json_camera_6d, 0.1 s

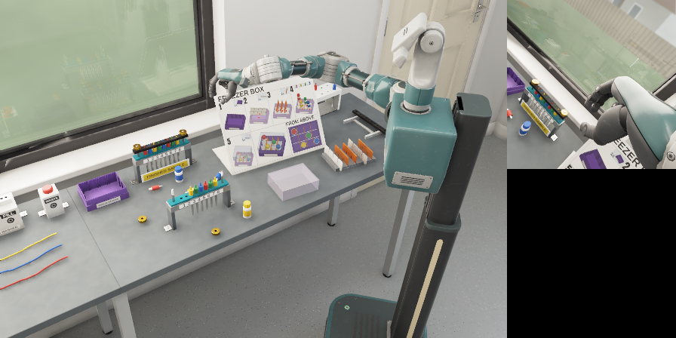R -117 -241 1680, -40 64 66, -77 -63 14, 25, tips 15 27 124, 24 67 125, 6 67 125, -10 40 66, -21 39 60. Base. Camera 1163, 1 -80 -61
{"arm": {"position": [-0.117, -0.241, 1.680], "rotation": [-0.502, 0.445, -0.742, -0.765, -0.628, 0.142], "gripper": 0.025, "thumb": [0.015, 0.027, 0.124], "index": [0.024, 0.067, 0.125], "middle": [0.006, 0.067, 0.125], "ring": [-0.010, 0.040, 0.066], "little": [-0.021, 0.039, 0.060]}, "base": [0.000, 0.000, 0.000]}

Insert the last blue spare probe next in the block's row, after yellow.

{"arm": {"position": [-0.094, -0.282, 1.713], "rotation": [-0.503, 0.473, -0.723, -0.769, -0.627, 0.125], "gripper": 0.026, "thumb": [0.015, 0.027, 0.124], "index": [0.024, 0.068, 0.125], "middle": [0.006, 0.068, 0.125], "ring": [-0.010, 0.041, 0.065], "little": [-0.021, 0.039, 0.059]}, "base": [0.000, 0.000, 0.000]}
